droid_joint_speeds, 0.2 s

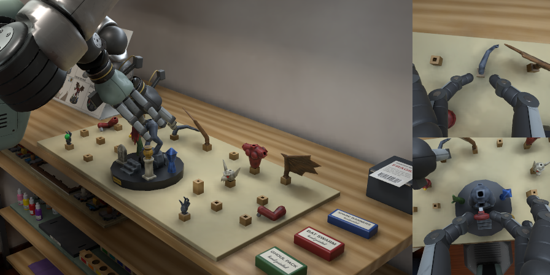R joints 128 -1 -113 132 -68 -10 -50, 432 -3 164, 52 -1 -86, -2 -100 -1, 23, tips 0 -21 144, 23 78 145, 0 20 146, -23 77 146. L joints 105 25 -126 109 -50 -36 -101, 627 125 68, 65 0 -76, 0 -100 1, 25, tips 0 22 145, 23 -101 131, 0 -20 147, -23 -103 129. Torso joints 712. Base. Camera -264 -1044 638, 61 69 -39, 75 -66 0

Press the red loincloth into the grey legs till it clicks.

[0.00, -0.01, -0.01, 0.01, -0.01, -0.03, 0.02, 0.93, 0.000, 0.000, 0.000, 0.000, 0.000, 0.000, 0.000, 0.000, 0.000, 0.000, 0.000, 0.000, 0.00, 0.00, 0.00, 0.00, 0.00, 0.00, 0.00, 0.80, 0.000, 0.000, 0.000, 0.000, 0.000, 0.000, 0.000, 0.000, 0.000, 0.000, 0.000, 0.000, 0.000, 0.000, 0.000, 0.00]
